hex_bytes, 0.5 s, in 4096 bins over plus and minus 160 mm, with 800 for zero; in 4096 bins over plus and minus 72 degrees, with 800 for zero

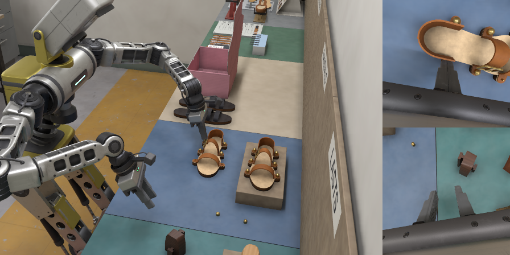R -96 830 954, 50 87 -2, -5 0 -100, 33. L 72 922 1433, 25 97 -6, -21 0 -98, 0. Base. Camera 965, 1 53 85, 100 -2 0

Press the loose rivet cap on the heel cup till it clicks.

800800800800800800B367F38008348027F1804FFF800800800
